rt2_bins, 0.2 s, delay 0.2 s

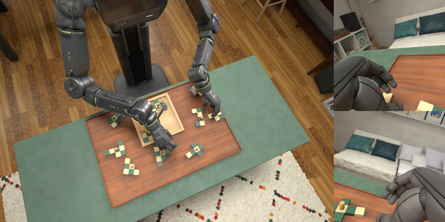R 603 -35 135, 24 45 -86, 97 -12 21, 22, tips 12 22 104, 20 57 106, 5 57 105, -8 34 55, -18 33 50. L 531 193 67, 43 -24 -87, -74 -65 -19, 23, tips 13 -22 104, 20 -57 106, 5 -57 106, -8 -33 56, -18 -33 50. Base. Camera 742 -147 1008, -30 15 -94, 39 92 3

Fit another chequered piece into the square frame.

0 142 155 114 129 128 121 186 128 128 128 128 128 128 128 128 128 128 128 128 128 128 128 128 129 127 128 128 128 183 128 128 128 128 128 128 128 128 128 128 128 128 128 128 128 128 128 128
